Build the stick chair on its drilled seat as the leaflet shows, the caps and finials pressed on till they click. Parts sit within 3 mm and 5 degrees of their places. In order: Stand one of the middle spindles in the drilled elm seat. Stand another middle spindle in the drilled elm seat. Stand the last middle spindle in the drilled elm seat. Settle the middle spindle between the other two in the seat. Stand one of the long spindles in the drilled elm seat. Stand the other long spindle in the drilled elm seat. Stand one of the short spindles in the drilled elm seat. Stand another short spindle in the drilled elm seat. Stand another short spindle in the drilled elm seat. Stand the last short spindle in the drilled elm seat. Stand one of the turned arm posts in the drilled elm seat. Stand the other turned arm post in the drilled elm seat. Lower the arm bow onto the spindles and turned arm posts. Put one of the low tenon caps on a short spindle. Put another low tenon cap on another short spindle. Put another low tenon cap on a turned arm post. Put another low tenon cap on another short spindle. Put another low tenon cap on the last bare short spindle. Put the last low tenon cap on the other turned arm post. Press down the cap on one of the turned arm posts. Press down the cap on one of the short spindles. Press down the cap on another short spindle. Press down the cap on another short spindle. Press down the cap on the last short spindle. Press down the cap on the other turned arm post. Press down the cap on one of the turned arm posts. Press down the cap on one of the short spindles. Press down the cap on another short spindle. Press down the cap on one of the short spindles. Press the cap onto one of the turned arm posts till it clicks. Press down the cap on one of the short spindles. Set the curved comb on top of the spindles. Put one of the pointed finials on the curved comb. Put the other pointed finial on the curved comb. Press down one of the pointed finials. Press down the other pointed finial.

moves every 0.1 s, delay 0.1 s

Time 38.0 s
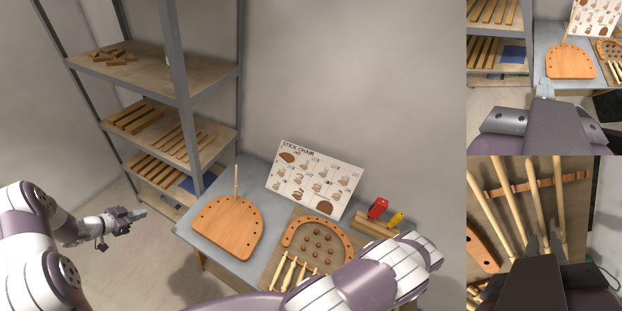C544 R652739308513599492583485446024e605627295 L414676355554557562574503433000e401579297

R501509498
hold
hold
hold
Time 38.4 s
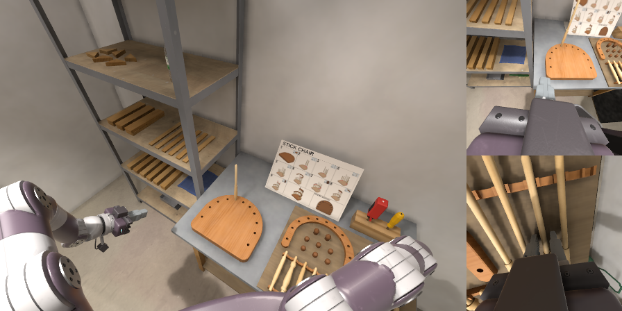C544 R652742308513599492583485446024e604633294 L414676355554557562574503433000e400579297

hold
R500499500500500500475
hold
R499499499
hold
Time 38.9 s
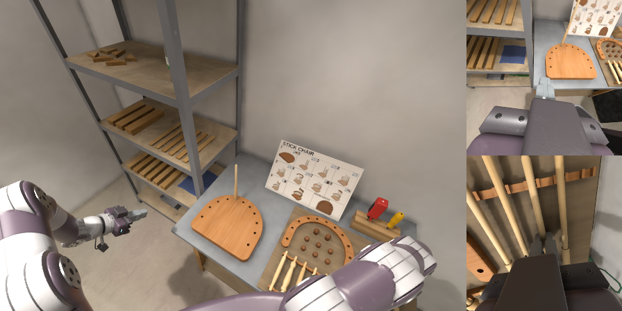C544 R653742308513599492583485446010e604633294 L414676355554557562574503433000e400579297

R499495499
R499488499
R496478502502499499500
R489469507504498498500
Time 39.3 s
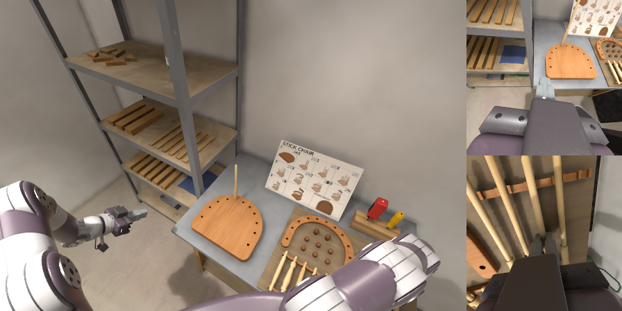C544 R652739308513599492583485446010e604630294 L414676355554558562574503433000e400579297

R480466514507497497500
R470468521511496496500
R464471525513495495500
R462472526512494494500
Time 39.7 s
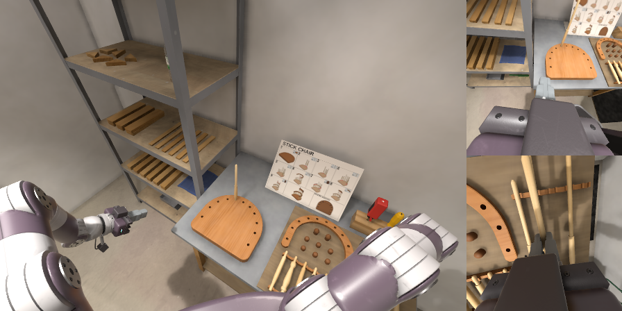C544 R642725316520598506585486449010e602611297 L414676355554557562574503433000e400579297

R462473525510494492500
R460475526509494492500
R459476528509493492500
R460476529510492492500e469483512
